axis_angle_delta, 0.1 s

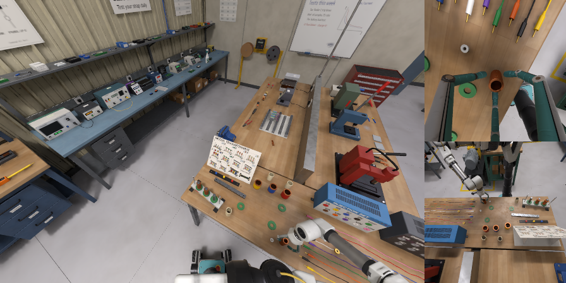R 200 -471 53, 0 0 -100, -77 64 0, 47, tips 0 -30 199, 26 15 200, -27 15 200. Base. Camera 52 -14 1137, 69 -1 -73, -2 -100 -1

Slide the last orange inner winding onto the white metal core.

position: 0.0 0.0 0.0; gripper: 4.0; thumb: 0.0 0.5 0.0; index: -0.5 -0.3 0.0; middle: 0.6 -0.3 0.0
base: 0.0 0.0 0.0
